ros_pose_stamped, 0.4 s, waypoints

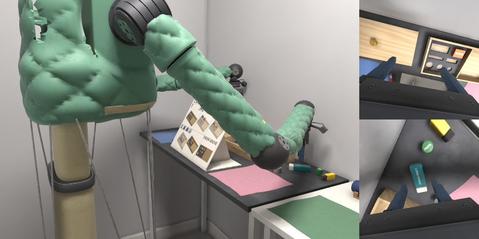R 830 -154 67, 0 0 -100, -68 -73 -1, 60. L 832 365 203, 0 0 -100, 0 -100 0, 110. Base. Camera -241 -1148 537, 42 88 -21, 90 -43 -1
right_pose: {position: {x: 0.8298, y: -0.1538, z: 0.0671}, orientation: {x: -0.930, y: 0.367, z: -0.001, w: 0.003}}
right_gripper: {position: 0.0598}
left_pose: {position: {x: 0.8322, y: 0.3647, z: 0.2029}, orientation: {x: -1.000, y: 0.000, z: 0.001, w: 0.000}}
left_gripper: {position: 0.1100}
base: {forward: 0.0000, left: 0.0000, turn_left: 0.000}

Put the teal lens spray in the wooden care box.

right_pose: {position: {x: 0.8289, y: -0.1535, z: 0.0279}, orientation: {x: -0.931, y: 0.366, z: -0.002, w: 0.003}}
left_pose: {position: {x: 0.8322, y: 0.3643, z: 0.2030}, orientation: {x: -1.000, y: 0.000, z: 0.001, w: 0.001}}
base: {forward: 0.0002, left: -0.0005, turn_left: 0.000}
